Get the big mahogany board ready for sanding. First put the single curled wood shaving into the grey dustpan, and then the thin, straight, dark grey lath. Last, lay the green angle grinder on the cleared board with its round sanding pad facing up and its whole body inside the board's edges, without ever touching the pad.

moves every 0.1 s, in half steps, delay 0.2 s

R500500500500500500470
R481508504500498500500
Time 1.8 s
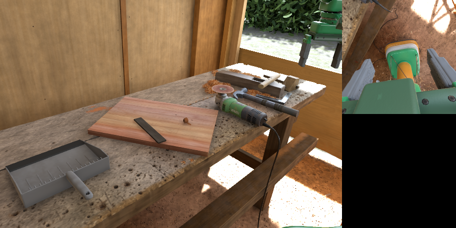C528 R621558447500600499600500495094e618461387

R450522512500496500500
R425534517500488500500
R413542522500480500500
R407544523500474500500
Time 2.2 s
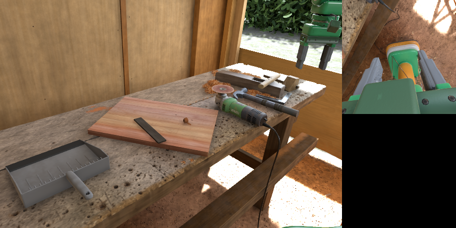C528 R612562449500600499600500500064e611463390

R404544525500472502500
R406542525502472502500
R406542525502472502500
R407544523502472500500
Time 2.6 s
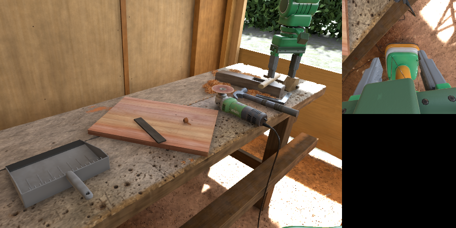C528 R591572455501600499598500520064e598469398

R407544523502472500500
R404542525502472502500
R406542525502472502500
R406542527502472502500
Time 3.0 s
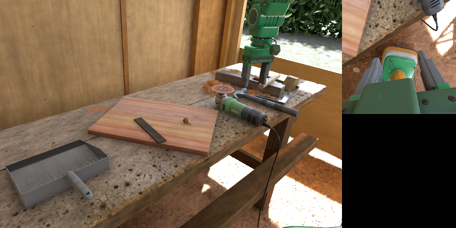C528 R571582459501600499592500540064e584476405

R404542527502472502500
R404542525502472500500
R406544525502472500500
R406542527502474502500
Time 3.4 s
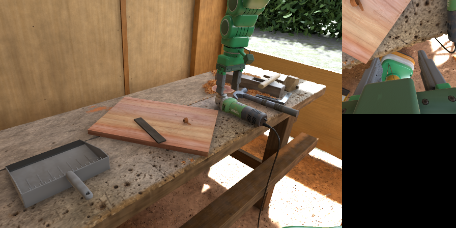C528 R550591464501600499581500558064e569485413

R404540527502474502500
R415542522502480502500
R427532521502488502500
R452520516
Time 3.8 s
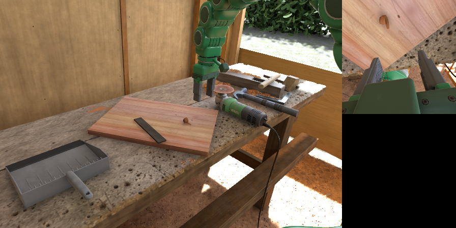C528 R530601469501600499569500572064e554496419

R479510506
hold
hold
hold
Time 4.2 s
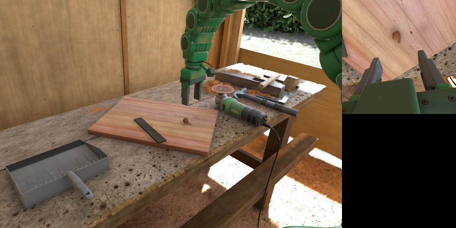C528 R524604471500600499568500573064e550499420

hold
hold
R502498502
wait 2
R498504500500500500492
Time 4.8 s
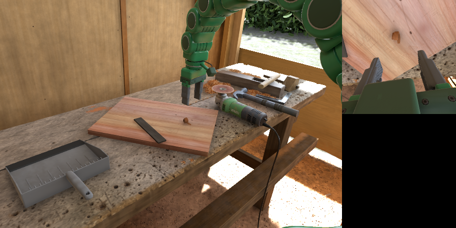C528 R524604471500600500568500573064e550499420

R492528501
R486554502
R485564504
R488562503
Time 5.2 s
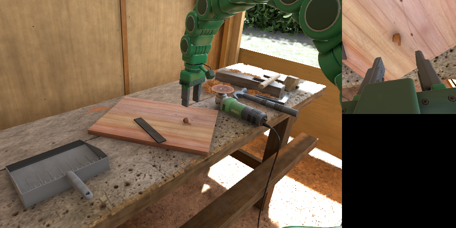C528 R523610472500600499568500573056e548503422

R494556499
R498546500
R500532500
R500520500
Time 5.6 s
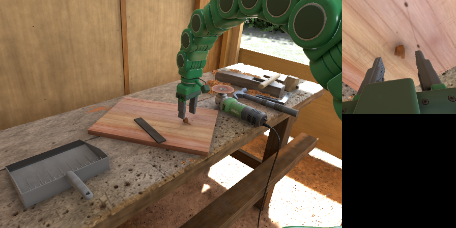C528 R521622472500600499568501573056e546512425

R500510500
hold
R500500498500500500460
R500498498500500500460
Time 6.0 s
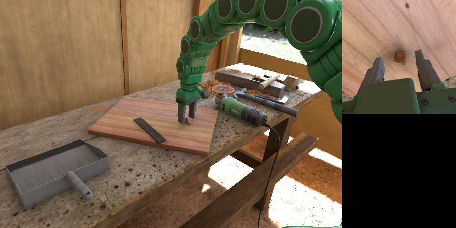C528 R521625472500600500568500573056e545514426

R500498500500500500460
R500500500500500500466
hold
hold
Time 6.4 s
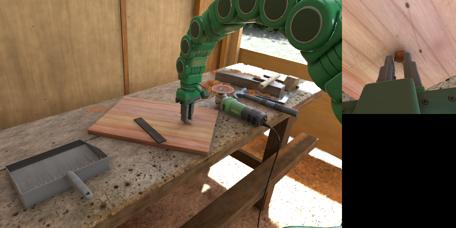C528 R521625472500600500568500573016e545514426

R500500500
R500488500
R500474498
R500458500
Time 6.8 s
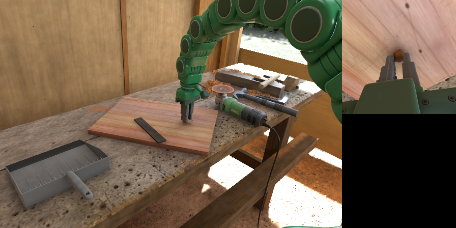C528 R521624472500600500568500573016e545513426

R500450500
R500448500
R502454500
R502474500
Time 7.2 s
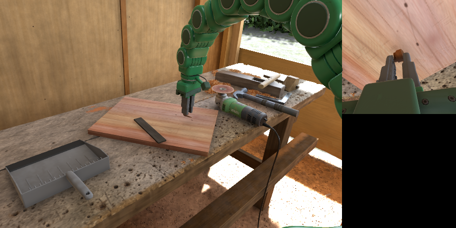C528 R521614472500600500568500573016e547506423

R500492500
hold
hold
hold
hold
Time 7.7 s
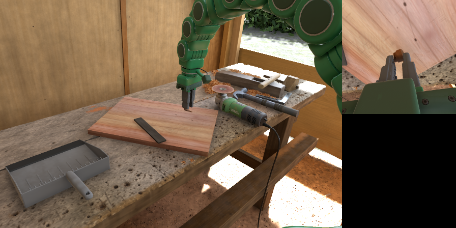C528 R521610472500600500568500573016e547504422

R474498479
R447498455
R429498441
R423500434500502500500
R420500430
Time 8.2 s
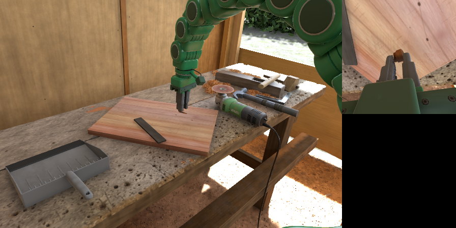C528 R511610464500600500568500573016e540503416

R420498430498502500500
R420496432498502502500
R420498432500502502500
R420498432500502502500
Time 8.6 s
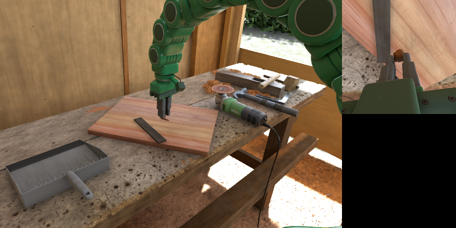C528 R494610449500600500569500572016e527502405

R420498432
R419498434500502500500
R420500432500504500500
R422500432
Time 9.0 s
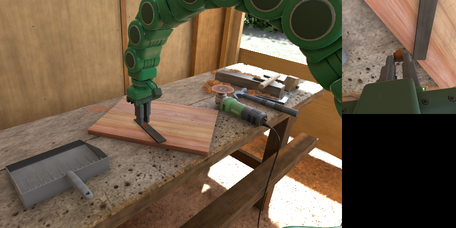C528 R476610434500600501570499571016e515503394

R422500432498502502500
R420498432498502502500
R418498432500502502500
R419500434500502502500
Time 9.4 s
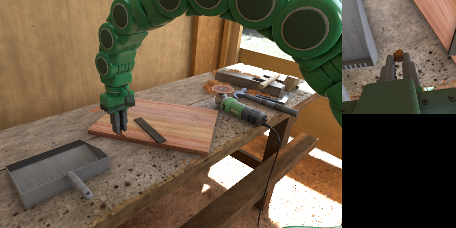C528 R459610419500600500572500569016e504505384

R425506435498502500500
R433520442498502500500
R445536455500502502500
R469554474
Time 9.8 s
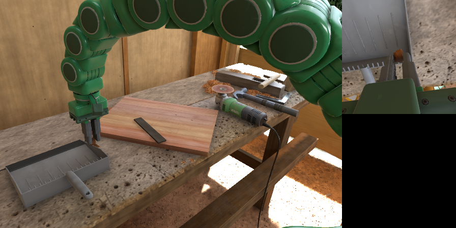C528 R443612405501600500573499568016e494511376

R487562490
R498556498
R502542500
R500530500
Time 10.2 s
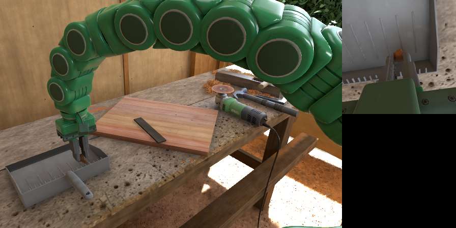C528 R438624402500600500573500568016e489520375

R500520500
hold
R502502502
hold
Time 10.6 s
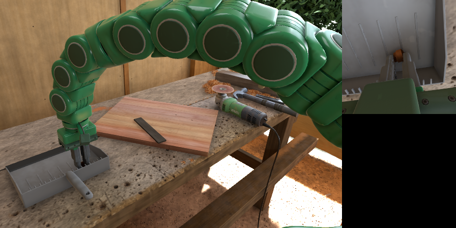C528 R438628402500600500573500568016e488523375

R500500500
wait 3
R500500498
hold
R500500500
hold
hold
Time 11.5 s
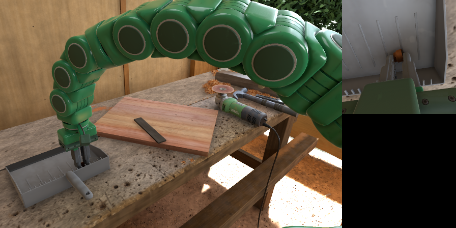C528 R438629402500600500573500568016e488523375

R500500500500500500522
hold
hold
hold
R500488500
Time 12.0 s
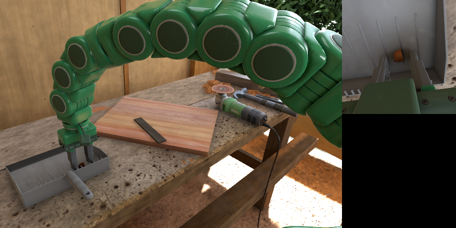C528 R438629402500600500573500568038e488523376

R502470500
R504450502
R503432504
R512422514500502500524
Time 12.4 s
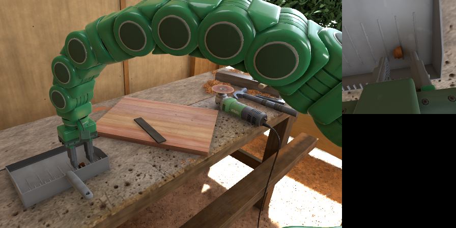C528 R439623402500600500573500568038e490519375

R527420527500504498500
R543436547500506498500
R559464565500506500500
R570488573500506500500
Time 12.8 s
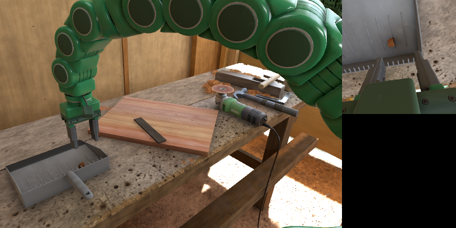C528 R444607408500600500575500566062e496508376

R572500575500506500500
R569502577500506500500
R571502581500508498500
R573502577500508498500
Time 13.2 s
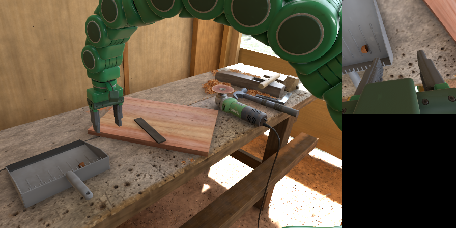C528 R459606424499600500578501562062e506504387

R574502575500508500500
R571502577500508500500
R571502577500506498500
R568502571500506498500
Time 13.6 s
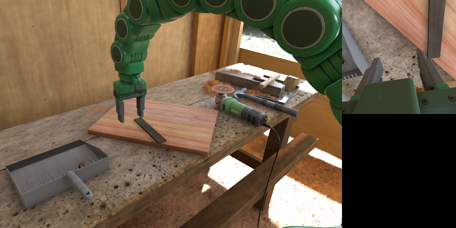C528 R475606441499600499582501557062e516504399

R557502559
R539502543502502500500
R516500520
hold
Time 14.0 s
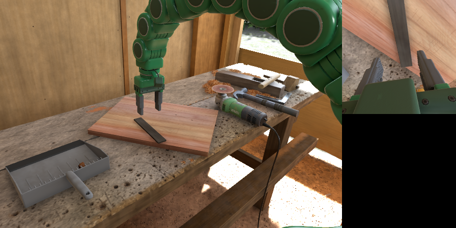C528 R487607454500600499583501555062e524505409

hold
hold
hold
R496528503500500500494
